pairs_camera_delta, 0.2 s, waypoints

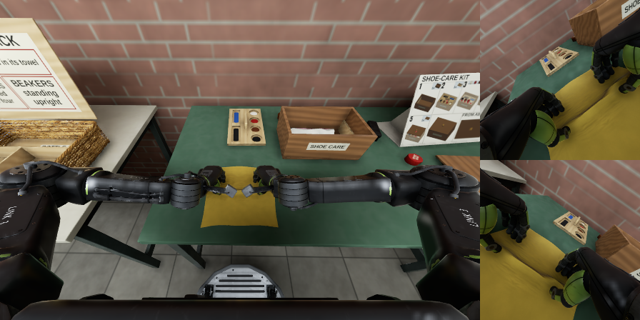R 67 96 593, -15 56 82, -13 -83 54, 30, tips 15 25 124, 21 70 125, 4 70 125, -13 70 122, -28 72 109. L -72 96 592, 15 55 82, -11 83 -54, 30, tips 15 -25 124, 21 -70 125, 4 -70 125, -13 -70 122, -28 -72 109. Base. Head 0 49. Camera 528, 0 -66 -75

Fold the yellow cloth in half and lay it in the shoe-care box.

R: position x=+1 y=+1 z=+0 rotation rx=+0.1 ry=+0.0 rz=+0.0 grip=-5 thumb thumb_x=+0 thumb_y=+4 thumb_z=+0 index index_x=+0 index_y=-2 index_z=+0 middle middle_x=+0 middle_y=+0 middle_z=+0 ring ring_x=+0 ring_y=-5 ring_z=+0 little little_x=+0 little_y=-5 little_z=+0 | L: position x=+0 y=-1 z=-6 rotation rx=+0.1 ry=+0.0 rz=+0.0 grip=-1 thumb thumb_x=+0 thumb_y=-1 thumb_z=+0 index index_x=+0 index_y=+1 index_z=+0 middle middle_x=+0 middle_y=+1 middle_z=+0 ring ring_x=+0 ring_y=+6 ring_z=+0 little little_x=+0 little_y=+5 little_z=+0 | base forward=+0 left=+0 turn_left=+0.0
